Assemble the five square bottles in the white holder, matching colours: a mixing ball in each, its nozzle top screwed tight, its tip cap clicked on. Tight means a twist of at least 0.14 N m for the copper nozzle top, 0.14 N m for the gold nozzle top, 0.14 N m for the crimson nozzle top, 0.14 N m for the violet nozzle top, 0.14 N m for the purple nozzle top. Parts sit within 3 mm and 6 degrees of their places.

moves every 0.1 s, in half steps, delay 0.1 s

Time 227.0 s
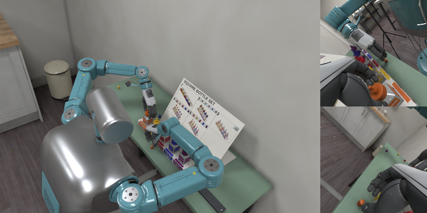C541 R507761480500600500442500581025t515527624i524567625m506566625e560709400 L501748519500600501442499582044t516483624i524423625m506424625e419699545

L500498498500406498500
L500500498500412498500
L500500500500414498500
L500500500500414500500e502494500
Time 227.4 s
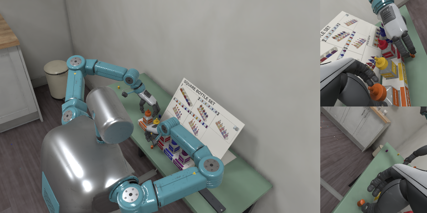C541 R507761480500600500442500581025t515527624i524567625m506566625e560709400 L501748519499600501403499526044t515483624i524424625m506424625e409695543

L500500500500410500500e525500504
L500500500500402500500
L502498500500398498500
L502498500500396498500
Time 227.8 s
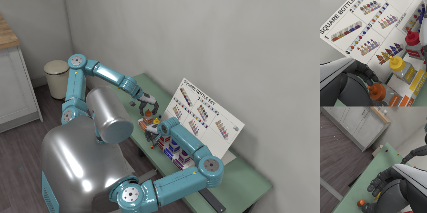C541 R507761480500600500442500581025t515527624i524567625m506566625e560709400 L500748519498600500408499460044t515483624i524424625m506424625e413692543

L500500502500396500500e598446468
L500500500500396502500
L500500500502396502500e600454453
L500500500500394502500e593464450
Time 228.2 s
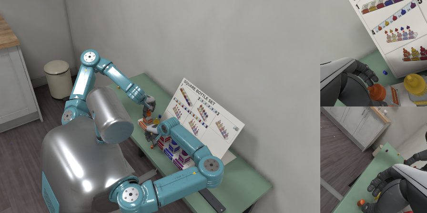C541 R507761480500600500442500581025t515527624i524567625m506566625e560709400 L501747519500600499461499408044t515483624i524424625m506424625e432682537

L500500500500394502500
L500500498500396502500
L500502498500398502500e560490460
L500500500500398500500e550486459
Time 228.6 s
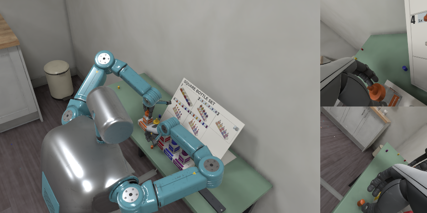C541 R507761480500600500442500581025t515527624i524567625m506566625e560709400 L501747519500600499536499407044t515483624i524424625m506424625e449678528

L500498500502406500500e537490467
L500500500500426500500e526488471
L500500500500452500500e519478466
L500498500500478500500
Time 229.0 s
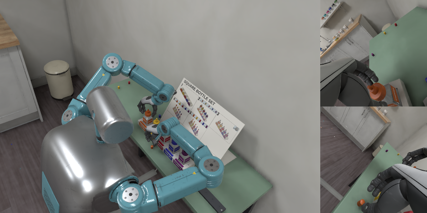C541 R507761480500600500442500581025t515527624i524567625m506566625e560709400 L500748519500600499587499450044t515483624i524424625m506424625e458675521

hold
L500502502500500500500
hold
Lt500495500i500505500m500504500
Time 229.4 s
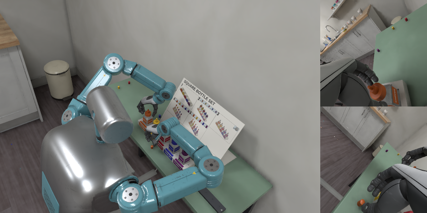C541 R507761480500600500442500581025t515527624i524567625m506566625e560709400 L501748519500600499591499459044t515483624i524424625m506424625e459673518

L500498500500502500500t500489500i500510500m500510500
L500500500500504500500t500488500i500512500m500511500
L500500500500504500500t501494499i500503500m500502500
L500500500500510500500t502484495i499506498m500506497
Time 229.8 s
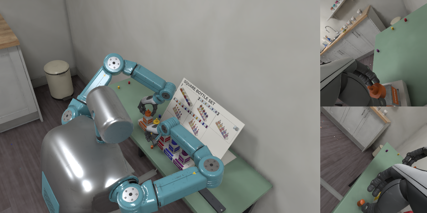C541 R507761480500600500442500581025t515527624i524567625m506566625e560709400 L501747519500600499591500458028t515475625i524432625m506432625e459673518

L500500500500524500500t503473490i498511496m500511495
L500500500500548500500t503471489i498515495m500514494
L498500500500580500500i498516495m500515494e470480503
L498500500500600500500
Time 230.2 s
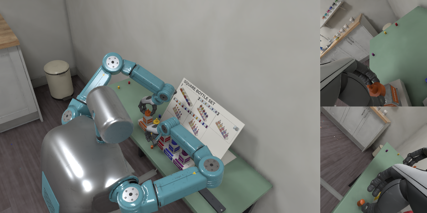C541 R507761480500600500442500581025t515527624i524567625m506566625e560709400 L501748519500600499581500441025t516472623i524432625m506432625e457672519

L498500500500606500500e441500538
L498500500500608500500e431526562
L498502502500608500500
L500502502500608500500
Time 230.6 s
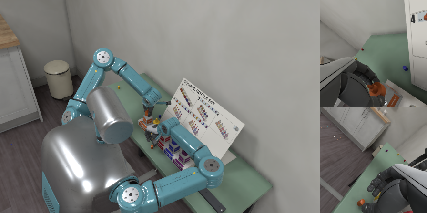C541 R507761480500600500442500581025t515527624i524567625m506566625e560709400 L500748519499600499517499401024t516472624i524432625m506432624e446672526

L500500502498608500500e403556563
L500500502498608500500
L501502504500606498500
L500502502500606498500
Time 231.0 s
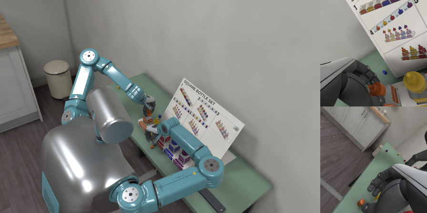C541 R507760480500600500442500581025t515527624i524567625m506566625e560709400 L500748519499600500441499419024t516472624i524432625m506432624e426683538

L500502502498602500500
L503500504498598500500e443542509
L505500503498594498500
L504500501498592498500
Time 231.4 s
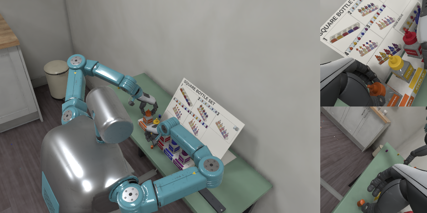C541 R507761480500600500442500581025t515527624i524567625m506566625e560709400 L500748519499600501402499482024t516472624i524432625m506432624e409694543

L502500502498592500500e510538513
L502502502498592500500
L502502500498598500500
L504500499498604500500t501472490
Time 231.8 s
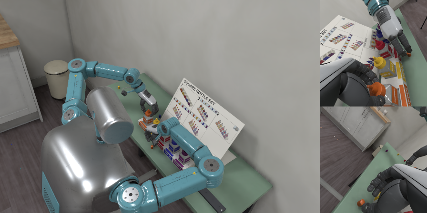C541 R507761480500600500442500581025t515527624i524567625m506566625e560709400 L500748520500600501412499548024t516472624i524432625m506432624e410702545

L504500497498608500500
L504500497498608502500e596500494
L504500497498608502500
L501500496500610502500
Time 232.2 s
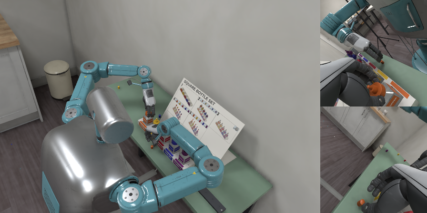C541 R507761480500600500442500581025t515527624i524567625m506566625e560709400 L501748520501600501471499596024t515472624i524432625m506432624e427704546

L501502496500610502500t502473490m499514495e595498474
L501502496500610502500
L501500496500600502500e576496469
L502500498500584502500e554476469
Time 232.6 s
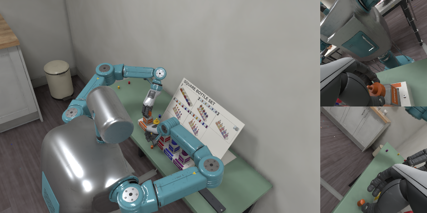C541 R507761480500600500442500581025t515527624i524567625m506566625e560709400 L501748519502600500549499587024t515472624i524433625m506432624e446704541

L500500498500558502500t502474491i498514496m500513495e535470476
hold
L500500500502506502500
Lt502475491
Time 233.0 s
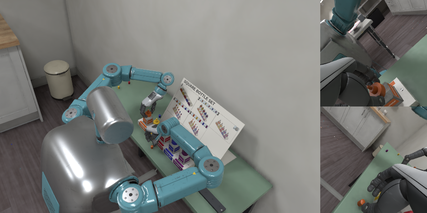C541 R507761479500600500442500581025t515527624i524567625m506566625e560709400 L501748519501600499581500559024t515472624i525433625m506432625e454700537

hold
Lt501486496i498507498m500507498
L502500500500498500500t500499500i500501500m500501500
L502500500500494500500t500501500i500499500m500499500
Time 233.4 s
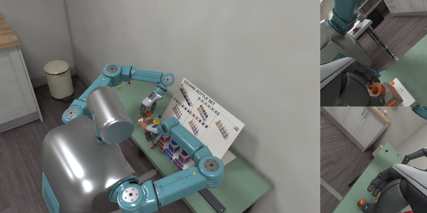C541 R507761480500600500442500581025t515527624i524567625m506566625e560709400 L501748519501600500581499558025t515472624i525433625m506432625e454700536

L500500500500490500500t500501500i500498500m500498500
L500500500500470500500t500501500i500498500m500498500
L500500500500434500500t500502500i500498500m500498500e459502519
L498500500500408500500t500509500i500492500m500493500
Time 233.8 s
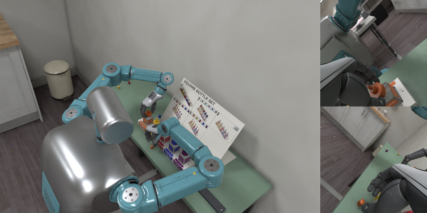C541 R507761480500600500442500581025t515527624i524567625m506566625e560709400 L501748519501600501574499567030t515475624i525430625m506430625e453700537

L498500500498398500500t500508500m500494500e420500529
L500500500498396498500t500505500i499496500m500497500
L500498500500396498500i499500500e406494522
L498498500500396500500
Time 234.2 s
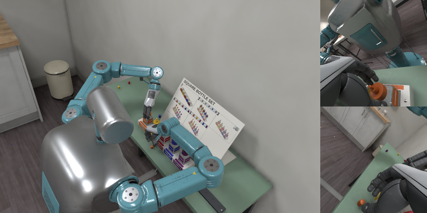C541 R507761480500600500442500581025t515527624i524567625m506566625e560709400 L501748519500600501512499599044t515482624i524423625m506424625e438701543

L498500500500396500500
L500502502500396498500m501500500e411492501
L500500500500398498500
L500498498498400498500
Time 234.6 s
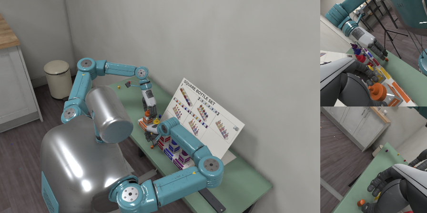C541 R507761480500600500442500581025t515527624i524567625m506566625e560709400 L501748519499600502439498580043t515483624i524424625m506424625e419699545

R500496500500500500500 L500496498500406498500e452478490
R500500500 L500498498500412498500
L500500498500414500500
L500502500498414500500e508500501
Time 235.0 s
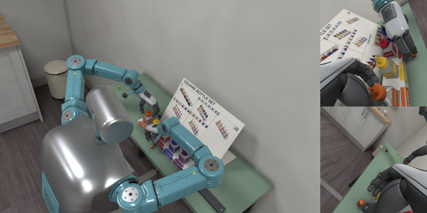C541 R507760480500600500442500581025t515527624i524567625m506566625e560709400 L501748519499600501402499522043t515483624i524424625m507424625e408695543

L500500502500410500500e527506506
L500500502500402500500
L502498500502398498500
L502498500502396500500
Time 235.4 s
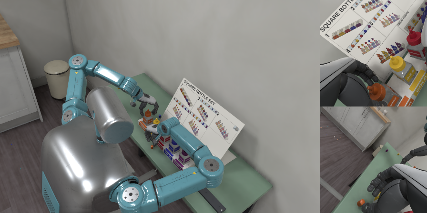C541 R507761480500600500442500581025t515527624i524567625m506566625e560709400 L500748519498600500410498457043t515483624i524424625m507424625e414693543

L500498500500396500500e600450469
L500500500500394500500
L500500500502394502500e598454453
L500500500500396502500
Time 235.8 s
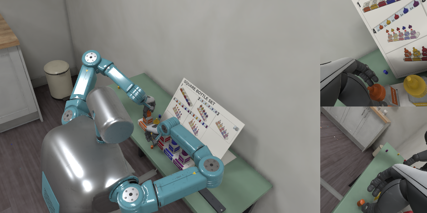C541 R507760480500600500442500581025t515527624i524567625m506566625e560709400 L501748519500600499465499406043t515483624i524424625m507424625e433683537

L500498500500396502500e576482459
L498500500500396502500e568484456
L498500500500398502500e558482456
L500500498500398502500e549482455
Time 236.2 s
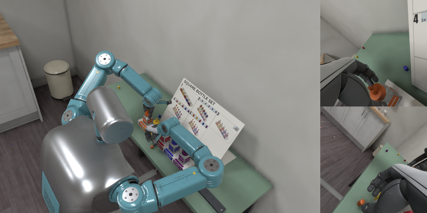C541 R507761480500600500442500581025t515527624i524567625m506566625e560709400 L500748519500600499540499408043t515483624i524424625m507424625e450678528

L500500498500410500500e537488466
L502500500500430500500e525486469
L500498502500456500500e514480471
L500498500
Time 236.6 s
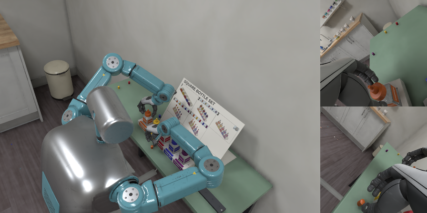C541 R507761480500600500442500581025t515527624i524567625m506566625e560709400 L500748519500600499587499452043t515483624i524424625m507424625e458675520

hold
hold
Lt500497500i500503500m500503500
L500500500500502500500t500491500i500508500m500509500
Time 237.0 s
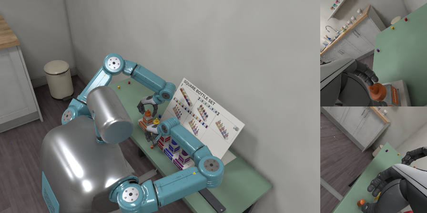C541 R507761480500600500442500581025t515527624i524567625m506566625e560709400 L500748519500600499591499459043t515482624i524424625m507424625e459673518

L500500500500504500500t500488500i500511500m500512500
L500500500500506500500t500489500i500511500m500511500
L500500500500518500500t501496499i500501500m499502499
L500502500500538500500t502483495i499505498m499506496
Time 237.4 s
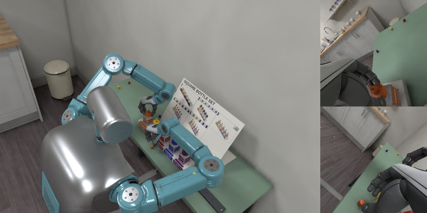C541 R507761480500600500442500581025t515527624i524567625m506566625e560709400 L500748519500600499589500455027t515476625i524433626m507433626e459673518

L500502500500566500500t503472490i498510496m499511494
L500500502500590500500t502471489i498514496m500514494e463480508
L498500502500600500500t502470489i498516495m500516494e449490525
L498500500500602500500t502471489e440506542
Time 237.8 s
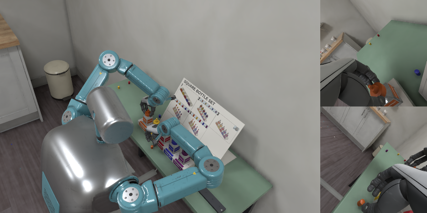C541 R507761480500600500442500581025t515527624i524567625m506566625e560709400 L500748519500600499554500416025t516472624i524432625m506433625e454670519

L500502502500602500500e431526560
L500500502500604498500
L500502500500604498500e413546561
L500502500500602500500
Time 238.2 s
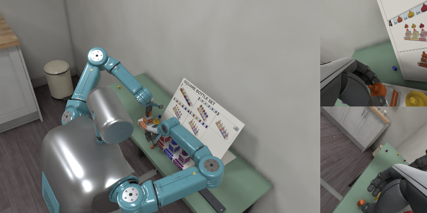C541 R507761480500600500442500581025t515527624i524567625m506566625e560709400 L500748519500600499480499402025t516473624i524433625m507433625e440674530

L500502502500602500500
L500502502500604500500
L500502502498604500500
L500502502498602500500
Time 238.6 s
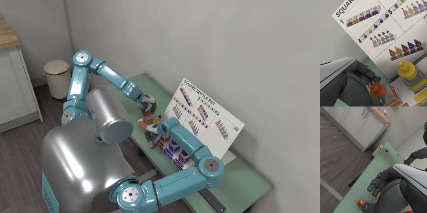C541 R507761480500600500442500581025t515527624i524567625m506566625e560709400 L500748519499600500418499443025t516473624i524433625m507433625e419686540

L502502502500598500500
L502502502500594498500
L502502502500590498500
L502500500500590500500e512544514
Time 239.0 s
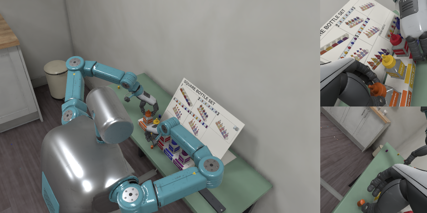C541 R507761480500600500442500581025t515527624i524567625m506566625e560709400 L501748520499600500401499510025t516473624i524433625m507433625e408697543

L502502500500594500500
L500502500500600500500
L502502498500604500500
L501502496500604500500
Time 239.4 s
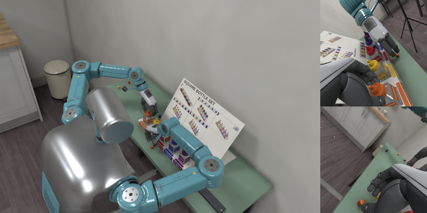C541 R507761480500600500442500581025t515527624i524567625m506566625e560709400 L501748520500600501430499572025t516473624i524433625m507433625e414704546

L501500496500604502500
L499500496500606502500
L499500496500596502500e588498483
L500500498500574502500
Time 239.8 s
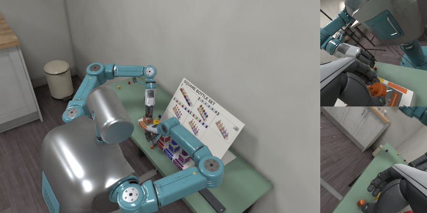C541 R507761480500600500442500581025t515527624i524567625m506566625e560709400 L501748520501600500498500600025t516473624i524433625m507433625e432707545

L500500498502556502500e550486484
L500500498502548502500t500470488
L500500498502548502500
L500500498500548502500
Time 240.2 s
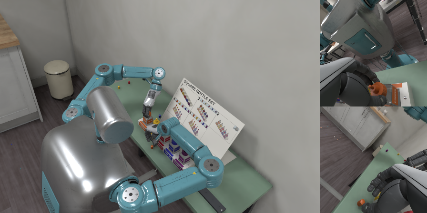C541 R507761480500600500442500581025t515527624i524567625m506566625e560709400 L501748519501600500538499592025t518473624i524432625m507434625e443705542

L498500498500540502500t497470488
L498500500502528502500i498517495m499513495
L498500500502520500500
L498500500500518500500
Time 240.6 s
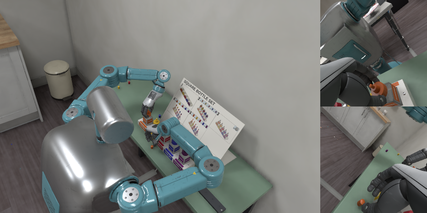C541 R507761480500600500442500581025t515527624i524567625m506566625e560709400 L501748519501600500560499580024t518473624i524432625m506435625e449705540

L498500500500516500500e509492494
L500500500500516500500t496471489
L500500500500516500500e509484492
L498500500500518500500t495471489
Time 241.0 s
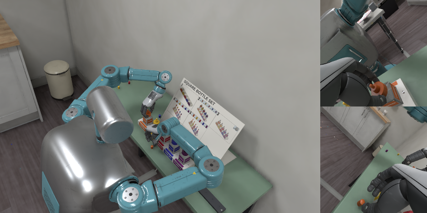C541 R507761480500600500442500581025t515527624i524567625m506566625e560709400 L501748519501600500569500573024t518472624i524432625m505436625e451705539

L498500500500518500500e507490495
L500500500500496500500
Lt494471488m501511495
hold
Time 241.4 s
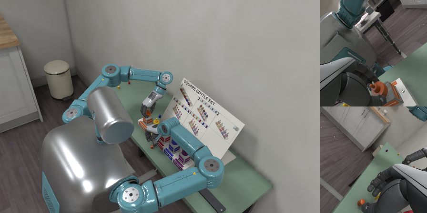C541 R507761480500600500442500581025t515527624i524567625m506566625e560709400 L501748519501600500570500571023t518472624i524432625m505436625e452703538

hold
hold
hold
R500514500 Lt494471489
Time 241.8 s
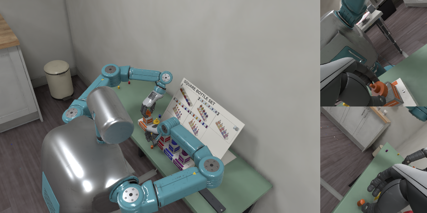C541 R507761480500600500442500581025t515527624i524567625m506566625e560709400 L501748519501600499570500571024t517473624i524432625m507436625e452703538

R502526500
R502532500
R500532500
R500526500
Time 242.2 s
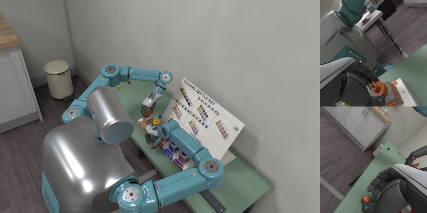C541 R507766480500600500442500581025t515527624i524567625m506566625e560712400 L501748519501600499570500571024t515473624i524432625m507436625e452703538

R500518500
R500510500
hold
hold
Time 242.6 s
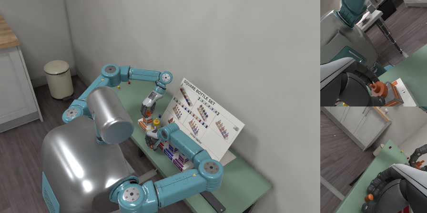C541 R507769479500600500442500581025t515527624i524567625m506566625e560714400 L501748519501600500570500572024t515473624i524432625m507436625e452703538

hold
Rt500505500i500496500m500496500 Lt497485496i499509498m500505498
R500502502 L500498502t501500500i500501500m500501500
Rt500505500i500495500m500495500 Lt500501500i500499500m500499500
R500502500t500504500i500495500m500495500 L500496500t499501500i500498500m500498500
Rt500504500i500495500m500495500 L500488500t499501500i500498500m500497500
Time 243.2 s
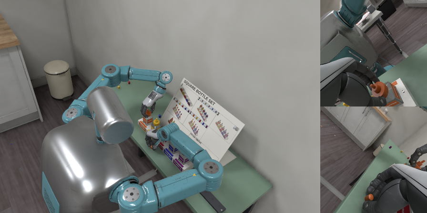C541 R507769480500600500442500581016t515532624i524563625m506562625e560714400 L501748519501600500570500571027t517475624i524431625m507435625e452703538

Rt500504500i500495500m500495500 L498476500t499502500i500498500m500497500
Rt500502500i500498500m500499500 L494466503500496500500t499508500i500492500m500491500
R500498500t500504499i500498499m500498499 L486462511500488500500i500493500
R500486500t500508497i499497498m500497498 L466476528500480500500t500505500i500497500
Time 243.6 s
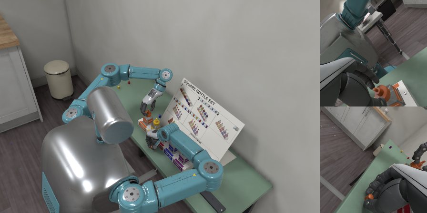C541 R507770480500600500442500581007t516535625i524558625m506558625e560714400 L500743520501600500569500573039t515480624i524424626m507428625e450700538

R500470502t501511496i499495498m500495498 L444496544500472500500
R499452506e495472505 L428514556500466500500
R496436515e491462510 L423526559500464502500
R495422529e484458525 L421534560500464502500
